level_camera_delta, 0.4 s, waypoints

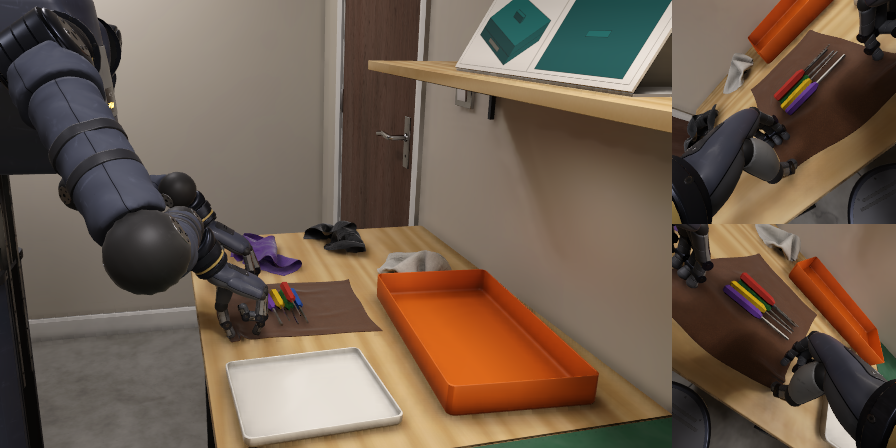R -151 505 1044, -1 100 -1, 93 2 37, 16, tips 15 25 124, 15 70 125, 6 44 74, -10 40 66, -21 39 60. L -200 505 1243, -1 100 0, -100 -1 -10, 32, tips 15 -23 124, 21 -70 125, 4 -71 125, -13 -71 122, -28 -73 109. Base. Camera 520, 1 28 96, 100 -2 0

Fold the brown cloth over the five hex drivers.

R499502500500500500486t501510498i501490498m500500497r500500497l501501497 L499502500500500501501t500500500i500500501m501500500r500500500l500500500 B500500500
